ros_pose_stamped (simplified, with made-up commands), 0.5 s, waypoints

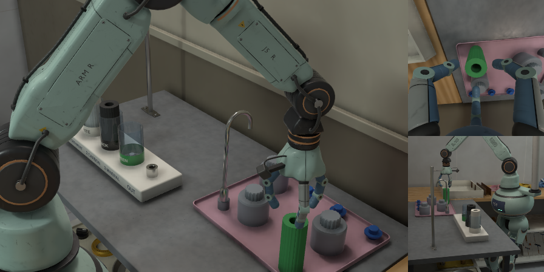R 330 -360 982, -1 0 -100, 86 50 -1, 70, tips 0 -43 146, 37 21 146, -37 22 147. Base. Camera -549 -625 1647, 77 41 -49, 48 -88 0
pose: {position: {x: 0.3299, y: -0.3599, z: 0.9819}, orientation: {x: -0.498, y: -0.867, z: 0.001, w: 0.005}}
gripper: {position: 0.0695}
thumb: {thumb_x: 0.0000, thumb_y: -0.0428, thumb_z: 0.1464}
index: {index_x: 0.0370, index_y: 0.0210, index_z: 0.1462}
middle: {middle_x: -0.0372, middle_y: 0.0215, middle_z: 0.1467}
base: {forward: 0.0000, left: 0.0000, turn_left: 0.000}

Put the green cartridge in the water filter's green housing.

pose: {position: {x: 0.3331, y: -0.3608, z: 0.9548}, orientation: {x: -0.498, y: -0.867, z: 0.001, w: 0.005}}
gripper: {position: 0.0701}
thumb: {thumb_x: 0.0000, thumb_y: -0.0421, thumb_z: 0.1465}
index: {index_x: 0.0370, index_y: 0.0208, index_z: 0.1469}
middle: {middle_x: -0.0375, middle_y: 0.0218, middle_z: 0.1467}
base: {forward: 0.0001, left: -0.0001, turn_left: 0.000}
